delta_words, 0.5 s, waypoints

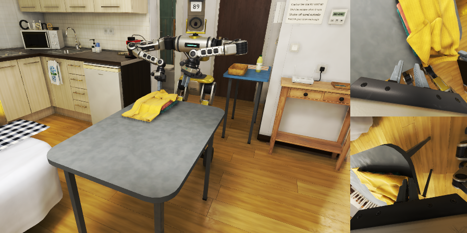R -112 489 1586, -5 87 -50, 40 47 79, 4. L 72 398 1421, -27 96 -8, -49 -6 87, 29. Base. Camera 545, 1 41 91, 100 -2 0

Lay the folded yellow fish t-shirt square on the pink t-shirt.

R right 0 open 2 L left 28 up 8 near 62 tipaway 19 ccw 29 B500500500
